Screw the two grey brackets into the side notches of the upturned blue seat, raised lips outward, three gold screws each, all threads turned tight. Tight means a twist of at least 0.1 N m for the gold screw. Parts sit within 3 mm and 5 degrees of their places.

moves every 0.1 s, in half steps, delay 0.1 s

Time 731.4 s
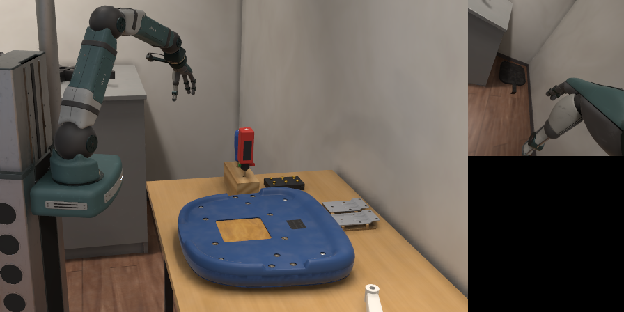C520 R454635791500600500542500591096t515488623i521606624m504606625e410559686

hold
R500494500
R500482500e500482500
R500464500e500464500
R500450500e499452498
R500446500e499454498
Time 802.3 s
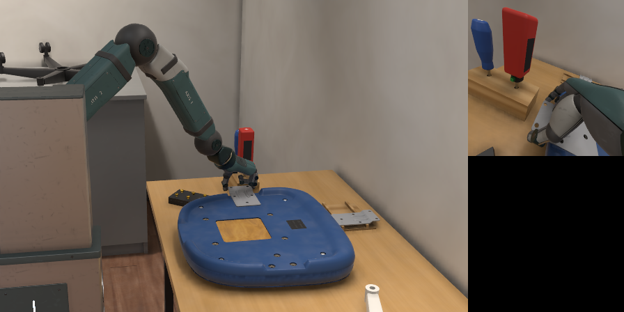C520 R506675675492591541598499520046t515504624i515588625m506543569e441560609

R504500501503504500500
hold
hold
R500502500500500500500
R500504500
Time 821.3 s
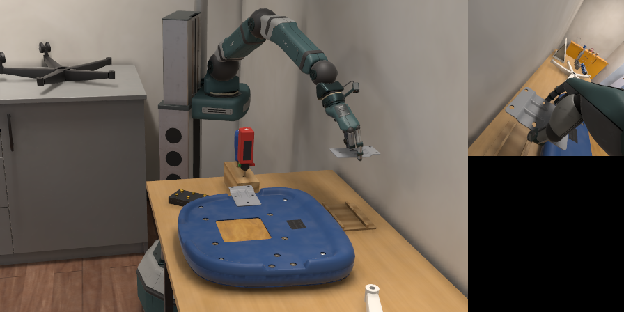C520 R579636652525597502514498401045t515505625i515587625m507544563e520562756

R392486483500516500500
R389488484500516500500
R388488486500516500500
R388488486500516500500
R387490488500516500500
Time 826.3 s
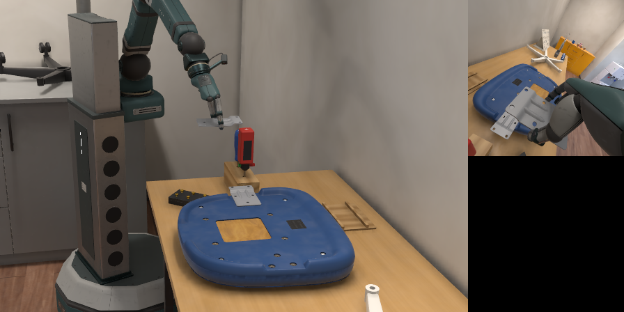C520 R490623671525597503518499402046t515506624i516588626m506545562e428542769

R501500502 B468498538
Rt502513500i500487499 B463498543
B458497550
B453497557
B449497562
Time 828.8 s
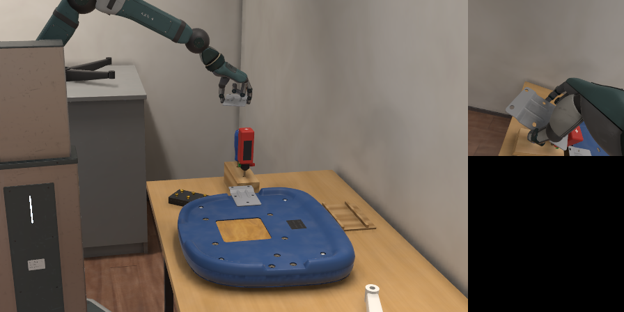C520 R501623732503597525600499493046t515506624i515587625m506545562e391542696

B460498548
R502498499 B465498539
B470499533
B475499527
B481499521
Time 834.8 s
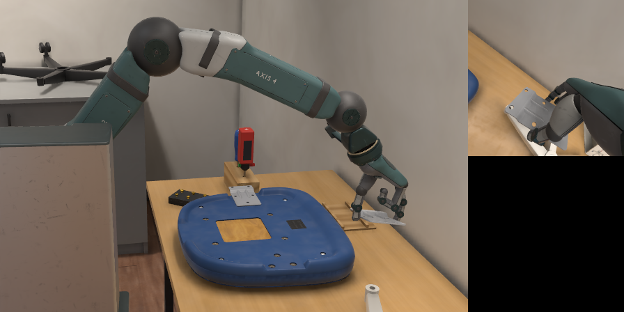C520 R570627525487599497598513513046t516506625i515587625m506545562e465543510

R479508522485468511500
R478508523487468513500
R479510522487468513500
R481510520487466513500
R479510519487466513500t499513499
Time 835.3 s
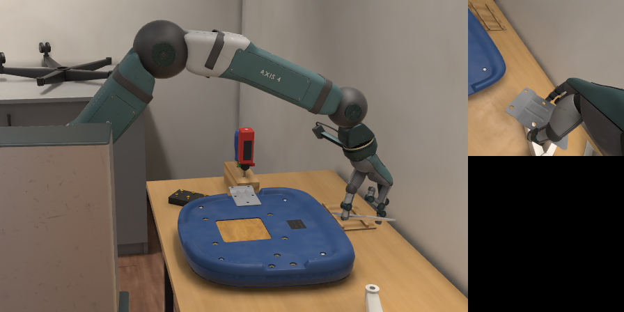C520 R563630530479595478587528540046t516506625i515587625m506545562e467546513

R478508520488466511500
R479508519490466512500
R479510519490466512500
R479510516490466512500
R479508516490466512500
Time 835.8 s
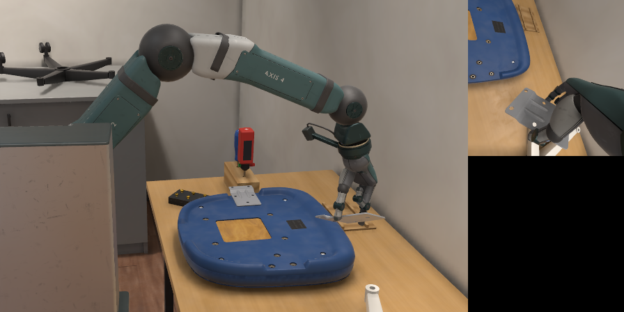C520 R558632534479590463570541558046t514506624i515588625m506545562e469547516

R479508519491466514500
R479510519493466512500
R480510517493466512500
R479508516493466512500
R482508516494466513500t502513500
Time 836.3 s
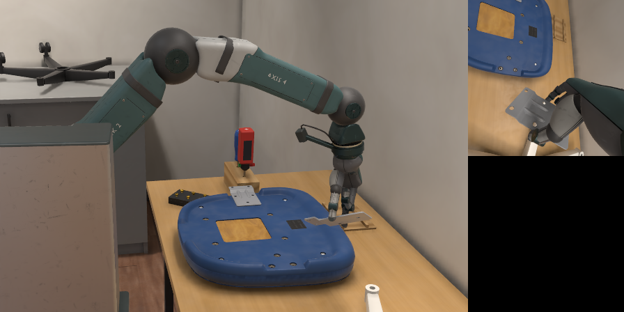C520 R553635538484584449542553574046t514506624i515588625m506545562e471549520

R482510516494466513500
R482510516494464513500
R480508517495464512500
R482508516495466512500
R482510516497466513500
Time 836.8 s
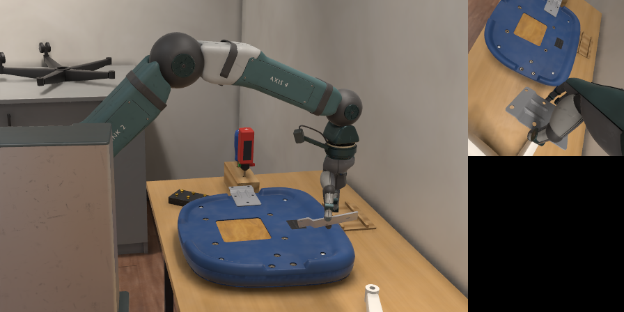C520 R548637542492580441511560579046t515506624i515588625m506545562e472552523

R482510516496464515500
R483508514496464515500
R483508514498466514500
R482508516498466514500
R482508516498466514500
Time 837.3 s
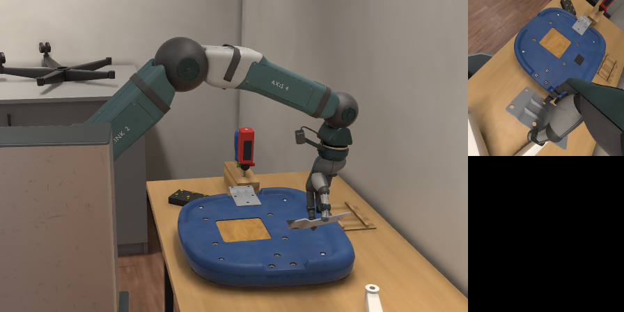C520 R544640546502578437479562576046t515506624i515588625m506545562e474555527

R482508516498466514500
R482508516500466516500
R482508516500466516500
R484508516501466514500
R483508517503466515500
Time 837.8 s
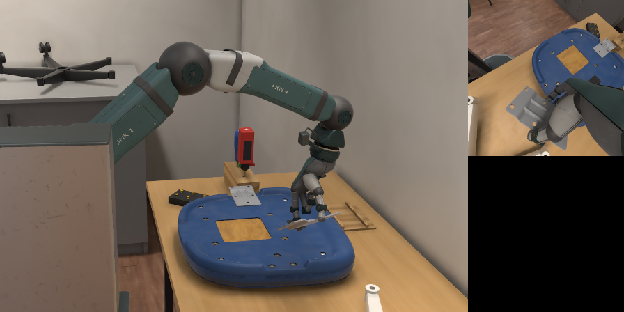C520 R540642550511579439449557565046t515506624i515588625m506545562e475557531

R483508517502466517500
R483508517502466517500
R483508517502466517500
R483508517503466518500
R483508517503468518500
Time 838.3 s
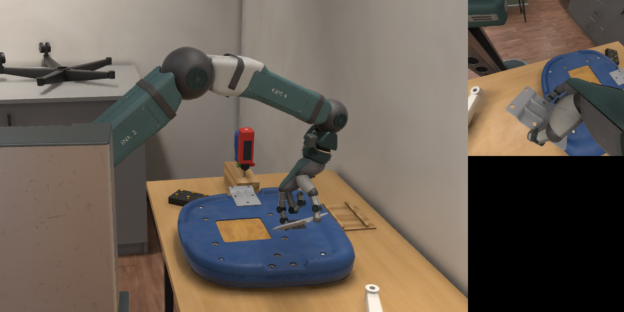C520 R536645555517582445424546546046t515506624i515588625m506545562e476561535

R482508516504468517500
R480508517504468517500
R482506516505468519500
R482506519505468519500
R482508519506468521500
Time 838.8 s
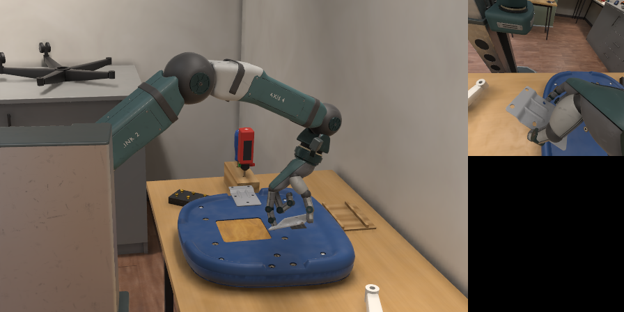C520 R531647560518587454408531523046t515506624i515588625m506545562e477564539

R482508519507468519500
R482508519507470519500
R482508519506470521500
R482508519506470521500
R482508519508472522500
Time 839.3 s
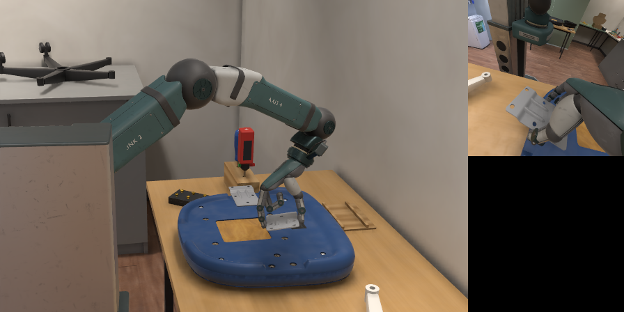C520 R526649565514592463401513497046t515506624i515588625m506545562e477568544

R483506517506474521500
R486506514506478518500
R489504509505484512500
hold
R499498502502498501500
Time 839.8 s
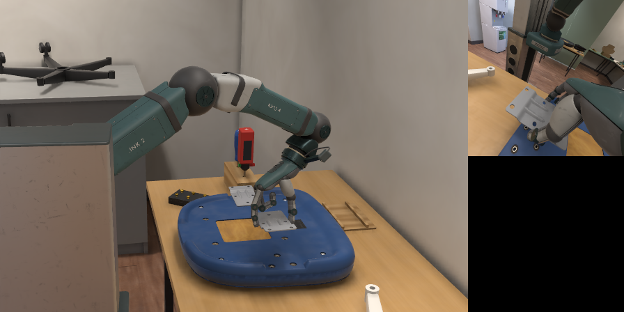C520 R523651569506595470403499478046t515506624i515588625m506545562e478571547

hold
hold
R510536503t499513500
R523572506500502500500
R529586509499502502500
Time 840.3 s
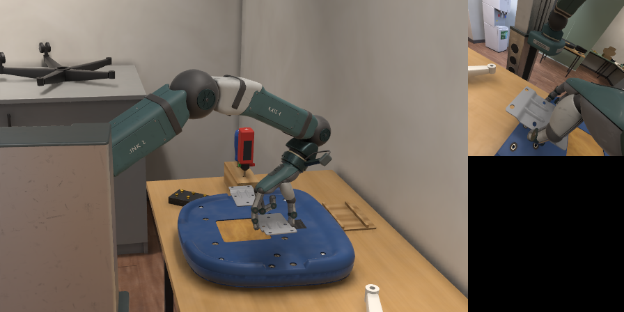C520 R525658569506595470402499478046t514506624i515588625m506545562e480577548

R526574506500502500500
R516556503500502500500
R510540503t502513500
R506526502
R502518501
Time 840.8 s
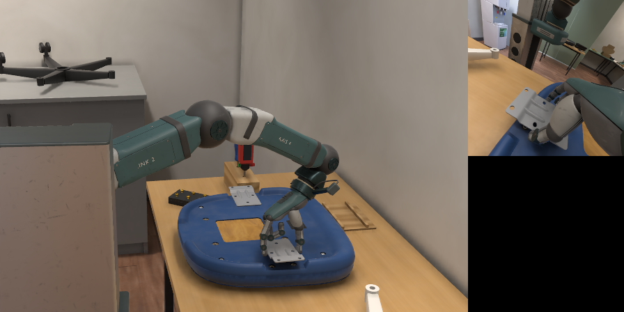C520 R529672571505595470402498479046t514506624i515588625m506545562e485590550

R500514500
R500514500
hold
R500502500t501510500i501490500
Rt500503500i500497500
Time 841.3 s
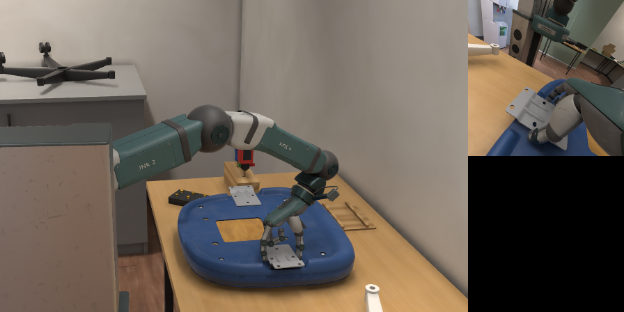C520 R529675571505595470402499479046t515506624i515588625m506545562e485592550

Rt500499500i500501500
Rt500497500i500503500
Rt499496500i500503500
hold
hold
Rt500498500
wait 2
R502466494500502500500t500494500i500505500m500499505
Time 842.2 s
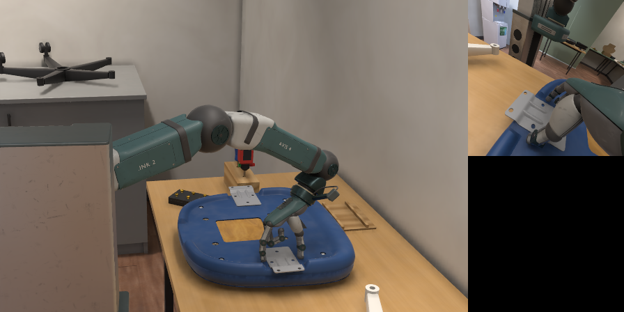C520 R529675571505595470402499479052t515501625i515592625m506545562e485592550

R503434487t500493499m500499506
R505426481500504500500t500497500m500500506
R504448480500504500500m500500506
R502472488t500502500m500499505
Rm500499504
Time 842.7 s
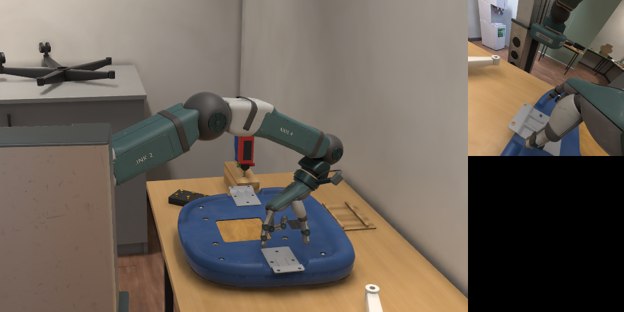C520 R530662567505595470402499482059t515496624i515597625m506544571e484582547

hold
Rm500500502
R501504496t500501500i500499500
R506522474506498502500
R512540455513496503500
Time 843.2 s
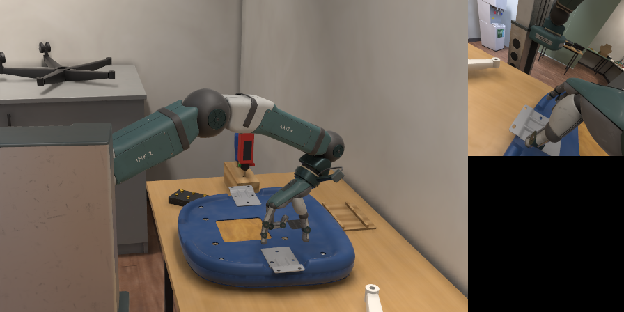C520 R530662566504595470402499482057t515498624i515596625m506544574e485582546

R513542453514496502500
R508536465512496502500
R503528481
R502526491
R501524498
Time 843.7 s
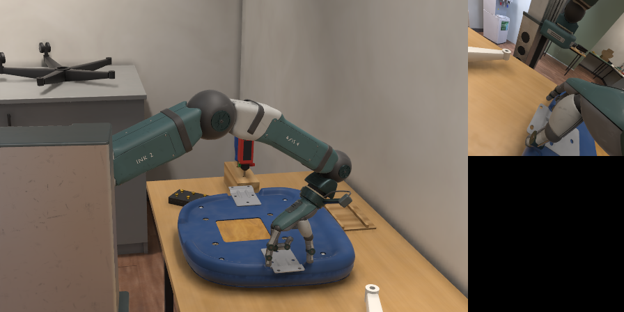C520 R532672557503598479402499479056t515498624i515596625m506544575e487582541

R500522500
R499514502
hold
hold
Rt500506500i500494500
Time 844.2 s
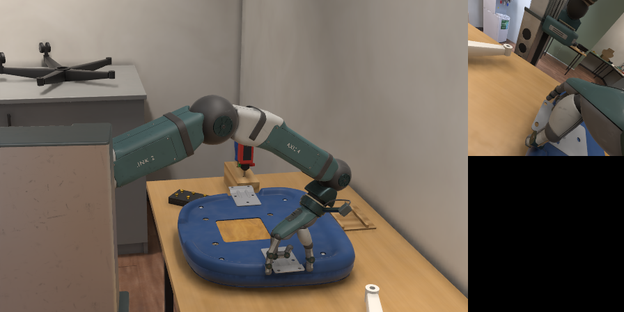C520 R532676557503598479402499479056t515498624i515596625m506544575e488584541

hold
Rt500506500i500495500
Rt500506500i500494500
Rt500504500i500496500m500500499
Rt500504500i500495500m500500497
Rt500505500
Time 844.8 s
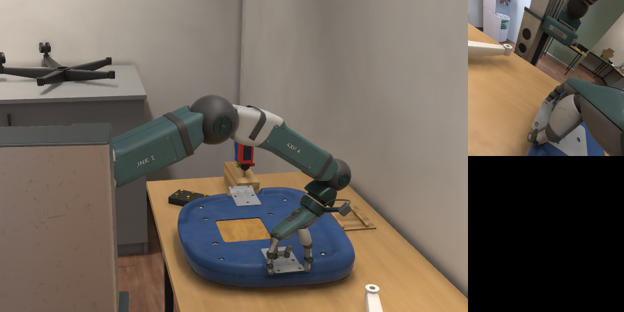C520 R532676557503598479402499479046t515505624i515589625m506544573e488584541

Rm500500497
Rm500500497
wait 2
R500498500
R500496500
R499496494
R498498490503500500500
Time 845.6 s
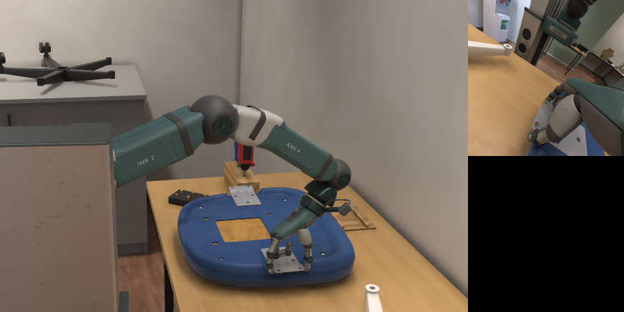C520 R532675557503598479402499479046t515505624i515589625m506544569e488584541

R497498487
R499498489
R499500489
R499500489500502500500
R499500492
